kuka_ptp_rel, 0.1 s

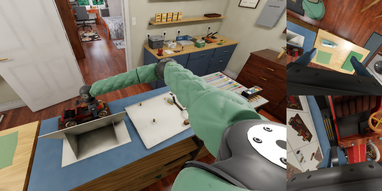R joints 77 30 -101 88 -101 72 -23, 816 -87 83, 0 0 -100, 99 -12 0, 19. L joints 36 113 -17 114 116 -101 16, 469 651 656, 0 0 -100, 0 100 0, 110. Torso joints 883. Base. Head -34 41. Camera 132 -41 790, 62 -42 -66, -56 -83 1

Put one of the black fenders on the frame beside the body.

R: PTP_REL {A1 -0.05, A2 -0.03, A3 0.01, A4 -0.29, A5 0.04, A6 -0.06, A7 -0.26}
R: GRIP(9.2)
